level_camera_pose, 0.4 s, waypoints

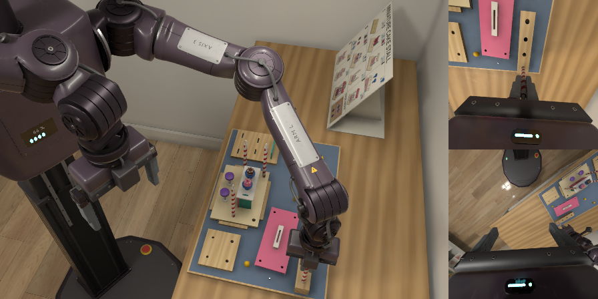R -176 594 402, 0 100 0, 70 0 72, 110. L 179 983 465, 0 100 0, 97 0 -24, 9. Base. Camera 1114, -2 76 65, 100 2 0
R456649350500600500570500572110 L545746366500600500597500476009 B500500500

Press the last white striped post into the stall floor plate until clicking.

R456649351 L544738368500600500597500476000
